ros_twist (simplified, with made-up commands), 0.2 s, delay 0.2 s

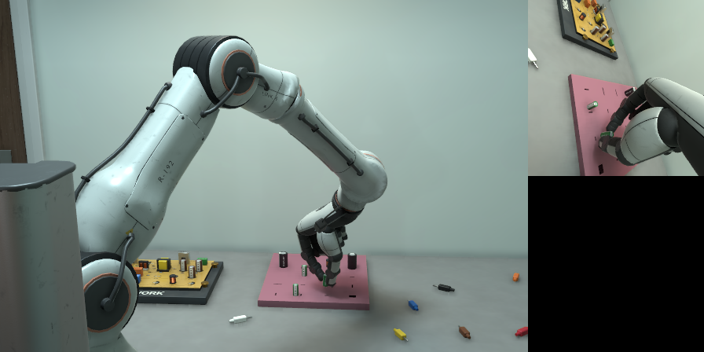R 655 -295 66, 21 -15 -97, 69 73 3, 0, tips 32 50 177, 30 79 176, 8 57 91, -14 53 83, -30 54 77. Base. Camera -658 -344 593, 96 14 -23, 13 -99 -3

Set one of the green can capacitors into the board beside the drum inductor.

twist: {linear: {x: 0.002, y: 0.126, z: 0.045}, angular: {x: 0.18, y: 0.18, z: -1.08}}
gripper: {position: 0.000}
thumb: {thumb_x: 0.000, thumb_y: 0.000, thumb_z: 0.000}
index: {index_x: 0.000, index_y: 0.000, index_z: 0.000}
middle: {middle_x: 0.000, middle_y: 0.000, middle_z: 0.000}
ring: {ring_x: 0.000, ring_y: 0.000, ring_z: 0.000}
little: {little_x: 0.000, little_y: 0.000, little_z: 0.000}
cmd_vel: {linear: {x: 0.000, y: 0.000}, angular: {z: 0.00}}
